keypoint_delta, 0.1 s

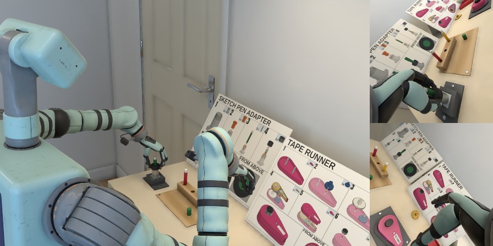R 131 626 1020, 0 100 0, 75 0 66, 81, tips 13 -10 103, 18 89 104, 3 90 105. L -105 781 1479, 0 100 0, -100 0 2, 23, tips 13 -22 104, 20 -58 105, 5 -57 105. Camera 851, 0 38 92, 100 0 0

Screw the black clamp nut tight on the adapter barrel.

R500500500t500500500 L500500500496500500505500499t500501500i500499500m500499500
